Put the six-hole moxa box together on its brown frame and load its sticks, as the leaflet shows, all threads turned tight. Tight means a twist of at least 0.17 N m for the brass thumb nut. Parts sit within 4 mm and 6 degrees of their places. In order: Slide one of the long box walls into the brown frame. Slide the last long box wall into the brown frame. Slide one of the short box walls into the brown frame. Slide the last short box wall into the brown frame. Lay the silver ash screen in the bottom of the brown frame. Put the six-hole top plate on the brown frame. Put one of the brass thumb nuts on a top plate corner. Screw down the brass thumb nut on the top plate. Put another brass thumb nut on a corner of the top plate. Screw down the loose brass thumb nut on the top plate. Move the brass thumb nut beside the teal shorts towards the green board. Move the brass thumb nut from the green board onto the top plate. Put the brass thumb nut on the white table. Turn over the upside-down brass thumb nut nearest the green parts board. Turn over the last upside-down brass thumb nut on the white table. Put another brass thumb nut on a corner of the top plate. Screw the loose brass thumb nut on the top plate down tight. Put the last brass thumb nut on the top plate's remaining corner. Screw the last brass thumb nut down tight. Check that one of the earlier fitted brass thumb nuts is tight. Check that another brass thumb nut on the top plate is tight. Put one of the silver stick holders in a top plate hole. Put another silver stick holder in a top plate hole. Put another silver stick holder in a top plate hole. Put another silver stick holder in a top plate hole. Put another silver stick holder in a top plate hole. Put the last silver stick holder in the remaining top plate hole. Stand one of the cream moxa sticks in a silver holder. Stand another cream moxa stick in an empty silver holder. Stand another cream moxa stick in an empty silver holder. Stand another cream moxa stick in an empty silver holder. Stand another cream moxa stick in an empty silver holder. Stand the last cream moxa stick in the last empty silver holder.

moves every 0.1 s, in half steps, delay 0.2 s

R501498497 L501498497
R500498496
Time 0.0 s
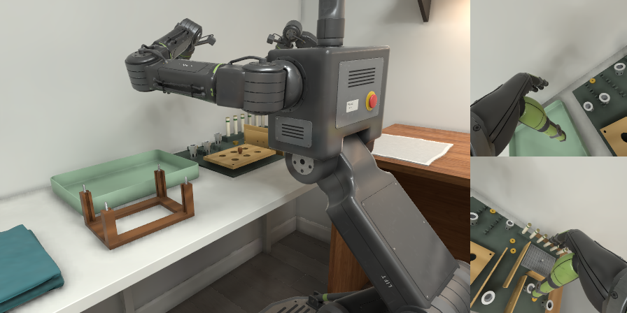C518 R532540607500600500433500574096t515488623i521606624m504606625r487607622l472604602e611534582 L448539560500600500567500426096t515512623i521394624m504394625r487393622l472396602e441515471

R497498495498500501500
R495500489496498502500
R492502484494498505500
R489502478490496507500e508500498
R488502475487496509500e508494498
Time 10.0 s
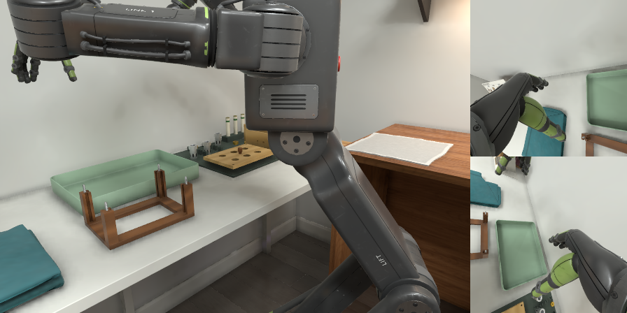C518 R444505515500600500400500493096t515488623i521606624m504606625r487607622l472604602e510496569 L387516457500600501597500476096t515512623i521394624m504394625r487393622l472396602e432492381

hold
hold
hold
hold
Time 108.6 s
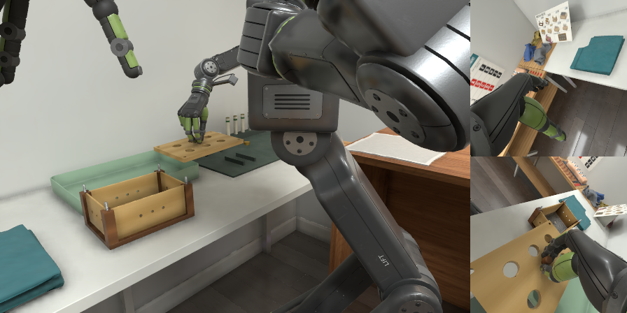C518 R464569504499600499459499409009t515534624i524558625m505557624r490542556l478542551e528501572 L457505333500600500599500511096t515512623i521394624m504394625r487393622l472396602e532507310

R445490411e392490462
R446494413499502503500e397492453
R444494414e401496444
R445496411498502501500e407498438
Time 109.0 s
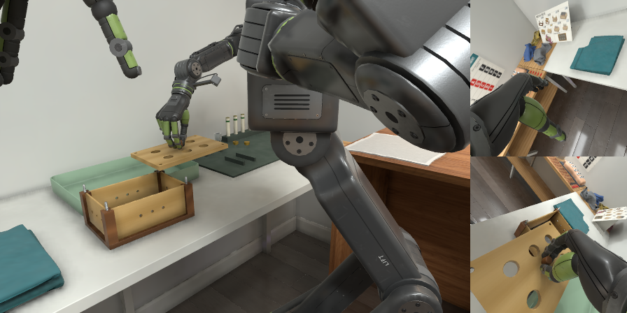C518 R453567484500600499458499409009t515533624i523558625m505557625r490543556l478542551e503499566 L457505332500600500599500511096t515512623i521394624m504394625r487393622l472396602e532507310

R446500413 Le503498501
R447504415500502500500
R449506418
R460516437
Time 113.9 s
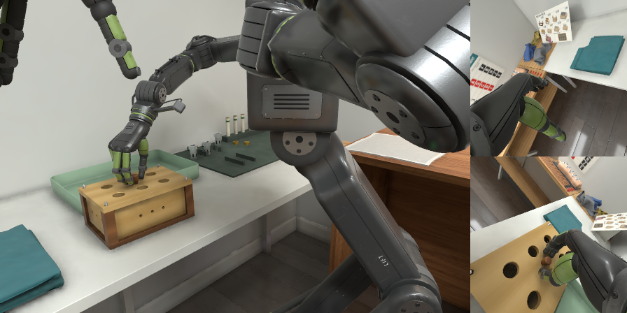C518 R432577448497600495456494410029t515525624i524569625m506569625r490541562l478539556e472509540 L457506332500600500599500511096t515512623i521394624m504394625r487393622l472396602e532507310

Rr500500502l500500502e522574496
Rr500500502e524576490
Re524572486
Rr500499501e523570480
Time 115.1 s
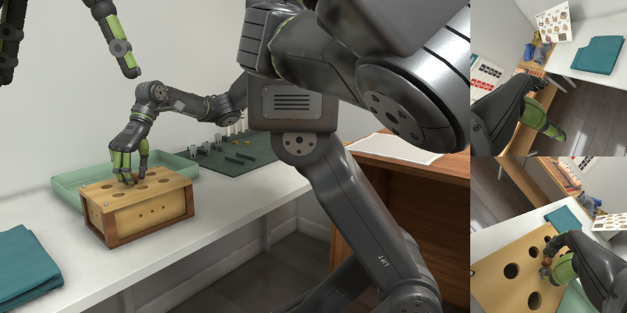C518 R432577448497600495456494411029t515525624i524569625m506569625r490540566l479539560e488555527 L457505332500600500599500511096t515512623i521394624m504394625r487393622l472396602e532507310

R505450511t500497500e488494493
R518456545500504500500e505490529
R537480580501510497500
R546492598502512499500
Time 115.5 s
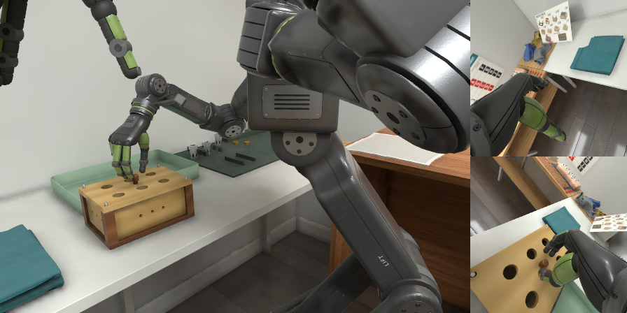C518 R432570450496600495455494411035t515522624i524572625m506572625r490540566l479539560e491560523 L457506332500600500599500511096t515512623i521394624m504394625r487393622l472396602e532507310

R547500600500510500500
R545504596499510498500
R542506595501510497500
R543508597502510499500e585484561
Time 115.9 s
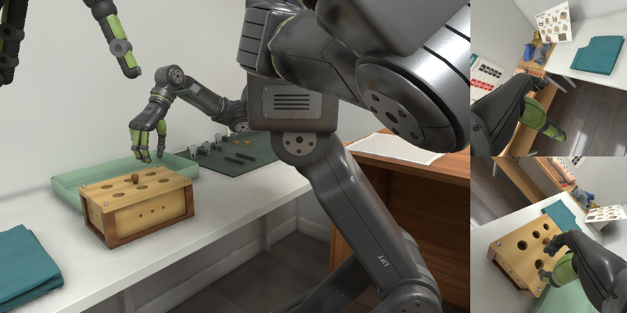C518 R441569469496600495449494414036t515521624i524572625m506572625r490540566l479539560e502559535 L457505333500600500599500511096t515512623i521394624m504394625r487393622l472396602e532507310

R543508597500512500500e592480555
R543510597501512497500e593470553
R544512599501510497500e594460550
R544512599502510499500e595452545
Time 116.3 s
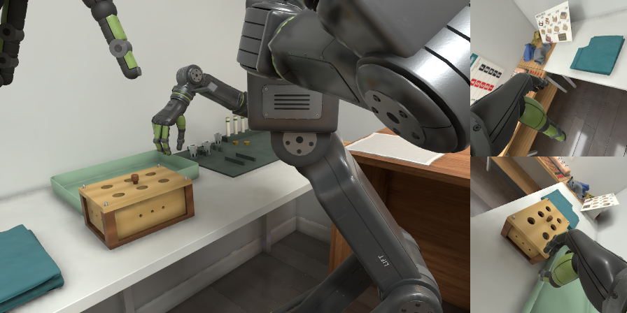C518 R450571489496600496442494419036t515521624i524572625m506572625r490540566l479539560e521556549 L457506332500600500599500511096t515512623i521394624m504394625r487393622l472396602e532507310

R544512599502512499500e595448538
R543512597501512497500e589446527
R543514597501510497500e584450517
R543514597502510499500e578462504
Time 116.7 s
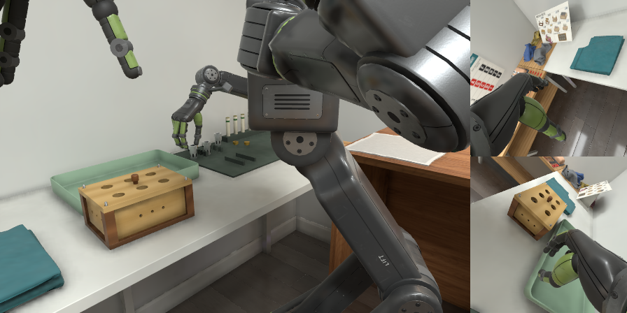C518 R460573511496600497435495424036t515521624i524572625m506572625r490540566l479539560e542546559 L457505332500600500599500511096t515512623i521394624m504394625r487393622l472396602e532507310

R543516597502510499500e569482491
R543516597501512497500
R543516597501512497500
R542518595501510497500
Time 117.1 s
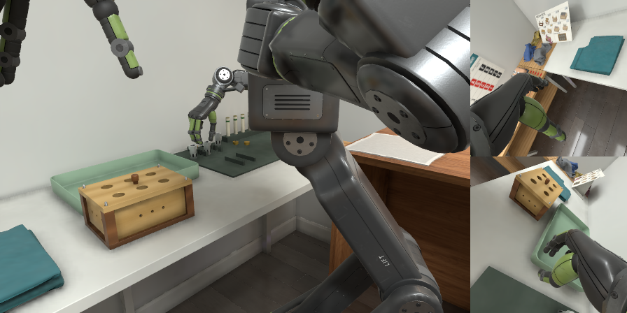C518 R469576533496600498429496430036t515521624i524572625m506572625r490540566l479539560e560538560 L457505332500600500599500511096t515512623i521394624m504394625r487393622l472396602e532507310

R542518595501510497500
R542518595501510497500
R542520595501512497500
R542522595501512497500
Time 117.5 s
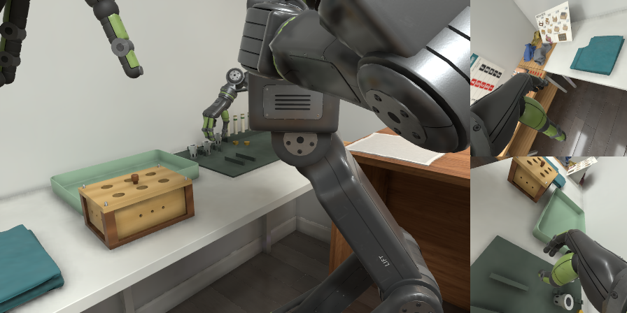C518 R480580557497600499422497437036t515521624i524572625m506572625r490540566l479539560e570539554 L457505332500600500599500511096t515512623i521394624m504394625r487393622l472396602e532507310

R542520595501510497500
R542520595501510497500
R541522593502510499500
R541522593502510499500
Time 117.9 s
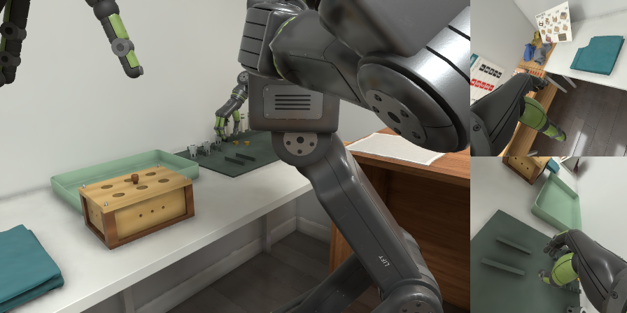C518 R489584576498600499418497443036t515521624i524572625m506572625r490540566l479539560e571539554 L457505333500600500599500511096t515512623i521394624m504394625r487393622l472396602e532507310

R540524592501512497500e480484519
R540528590501512497500e472480525
R538530586501510497500
R531530567502508499500
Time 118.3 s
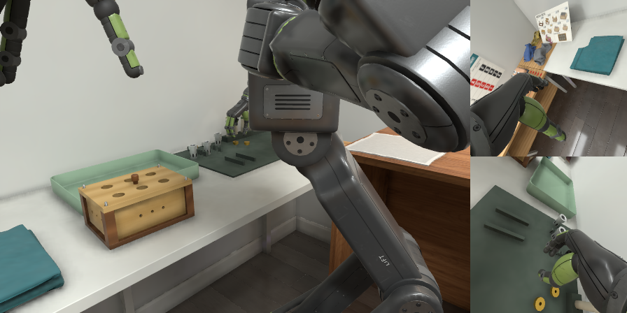C518 R499589596498600499413498450036t515521624i524572625m506572625r490540566l479539560e567538557 L457505333500600500599500511096t515512623i521394624m504394625r487393622l472396602e532507310

R520528546
R509518522501502497500
hold
hold
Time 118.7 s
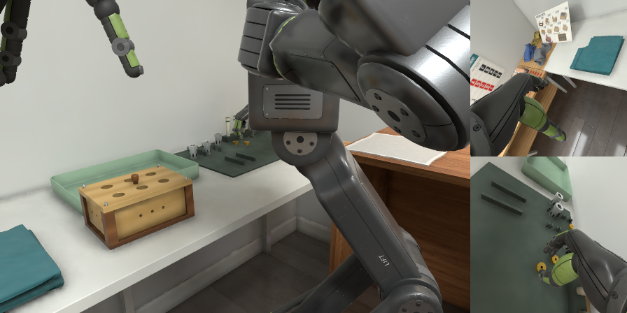C518 R506596612498600499411498455036t515521624i524572625m506572625r490540566l479539560e559536561 L457505333500600500599500511096t515512623i521394624m504394625r487393622l472396602e532507310

R499498498502500499500
hold
R498500501
hold
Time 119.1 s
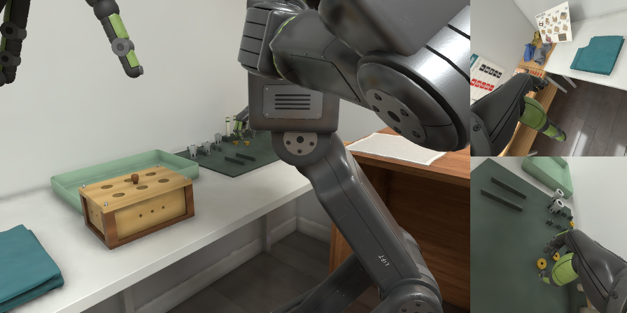C518 R506597612499600500410499456036t515521624i524572625m506572625r490540566l479539560e558535562 L457505333500600500599500511096t515512623i521394624m504394625r487393622l472396602e532507310

hold
hold
hold
R496498497
hold
